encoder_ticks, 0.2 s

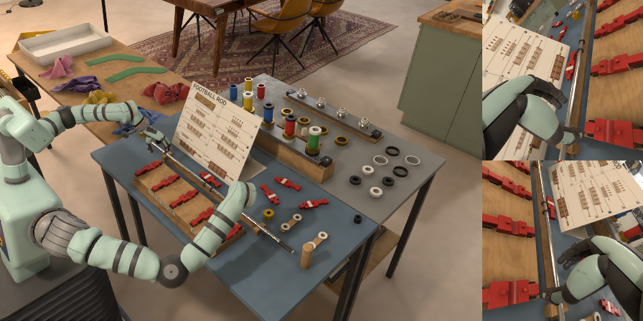R joints 50 64 -5 77 120 -106 -4, 574 -400 97, 0 -1 -100, 67 74 0, 43, tips 13 12 105, 18 67 105, 4 67 106. L joints 81 49 -51 97 96 -81 39, 572 63 97, 0 1 -100, -69 73 0, 43, tips 13 -12 104, 18 -67 105, 3 -67 105. Torso joints 192. Base. Camera -57 -1079 1089, 53 56 -64, 73 -69 0
2621,2774,1986,2928,3413,841,2006,43,13,12,105,18,67,105,4,67,106,2968,2603,1464,3153,3145,1125,2496,43,13,-12,104,18,-67,105,3,-67,105,192,0,0,2048

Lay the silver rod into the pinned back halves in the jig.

2622,2774,2002,2906,3346,870,2054,43,13,12,105,18,67,105,4,68,106,2973,2630,1453,3161,3108,1114,2597,43,13,-12,104,18,-67,105,4,-68,105,191,0,0,2048
